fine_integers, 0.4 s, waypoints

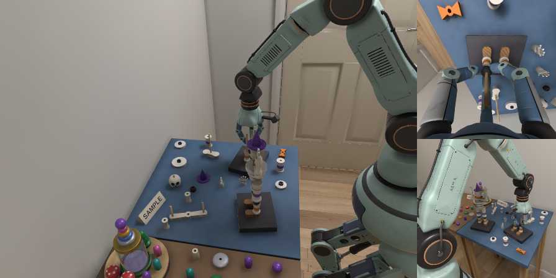R 405 -114 890, -2 -1 -100, 70 72 -2, 17, tips 0 -17 146, 15 8 146, -14 8 146. Base. Camera 303 760 1549, 23 -78 -59, -97 -23 -8
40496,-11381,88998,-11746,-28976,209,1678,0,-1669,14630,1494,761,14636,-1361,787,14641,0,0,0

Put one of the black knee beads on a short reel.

40501,-11382,88934,-11744,-28976,213,3204,0,-2387,14644,2136,1107,14657,-2099,1219,14662,-6,21,-1
